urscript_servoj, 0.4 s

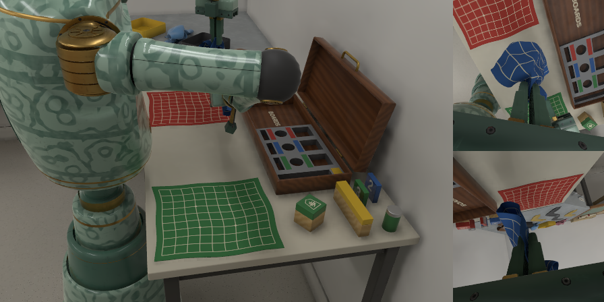R joints 96 23 -123 112 -48 -1 -52, 369 82 992, -1 87 -50, -100 0 1, 3. L joints 95 47 -74 124 -128 129 83, 374 183 1130, 0 0 -100, 79 -61 0, 4. Torso joints 380. Base. Camera 103 -958 1537, 21 80 -56, 97 -25 1
servoj([1.6707, 0.4099, -2.1474, 1.9487, -0.8444, -0.0243, -0.9154]) # right
rq_move(248) # right
servoj([1.6646, 0.8187, -1.2997, 2.1595, -2.2325, 2.2585, 1.4557]) # left
rq_move(245) # left
set_torso([0.380])
set_base([0.000, 0.000, 0.0000])

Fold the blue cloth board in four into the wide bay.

servoj([1.9166, 0.2686, -2.3397, 1.9751, -0.7242, -0.0374, -0.8168]) # right
rq_move(255) # right
servoj([1.6321, 0.8606, -1.3512, 2.1799, -2.2351, 2.1645, 1.2413]) # left
rq_move(241) # left
set_base([0.000, 0.000, -0.0001])
